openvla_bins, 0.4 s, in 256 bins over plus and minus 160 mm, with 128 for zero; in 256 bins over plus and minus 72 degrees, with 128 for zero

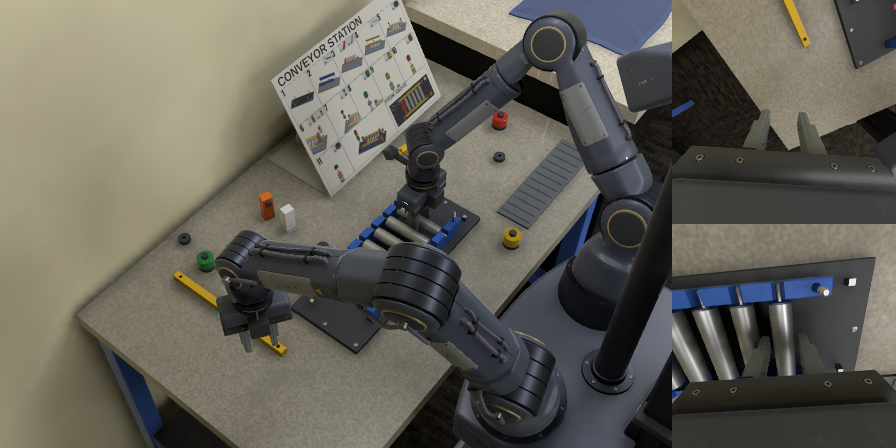R 177 -9 1816, 3 63 77, 63 -61 47, 34. L -126 195 1440, 3 64 77, 96 -23 15, 34. Base. Camera 1447, -3 -63 -77

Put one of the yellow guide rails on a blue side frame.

128 123 123 128 128 128 90 128 128 128 128 128 128 78 128 128 128
